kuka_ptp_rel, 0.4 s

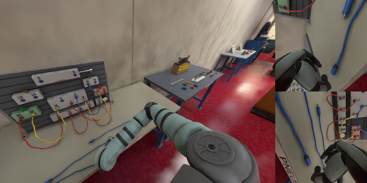R joints 65 34 -94 112 73 -137 136, 396 -151 37, 2 -57 -82, 100 3 0, 12, tips 14 22 91, 14 57 92, 5 36 62. L joints 12 41 -32 118 29 -119 77, 397 337 36, -10 56 -82, -99 -17 0, 13, tips 14 -22 90, 14 -57 92, 5 -37 62. Torso joints 291. Base. Head -38 31. Camera 105 -54 638, 64 -52 -57, -61 -79 5

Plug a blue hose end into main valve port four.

R: PTP_REL {A1 -0.90, A2 -0.79, A3 -0.85, A4 -1.75, A5 -2.45, A6 2.00, A7 -1.03}
R: GRIP(12.0)
L: PTP_REL {A1 0.50, A2 1.19, A3 -2.46, A4 -1.63, A5 -0.88, A6 2.31, A7 1.46}
L: GRIP(12.8)
